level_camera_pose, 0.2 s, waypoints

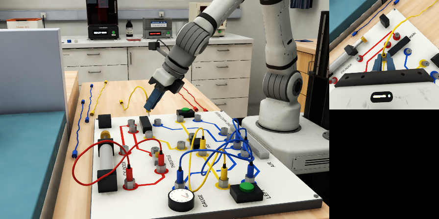R -42 283 906, -51 85 16, 42 8 90, 12. Base. Camera 402, 0 31 95, 100 0 0
R490571477449585516542508590012 B500500500

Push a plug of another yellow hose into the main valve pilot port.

R490576474442579520535502594000
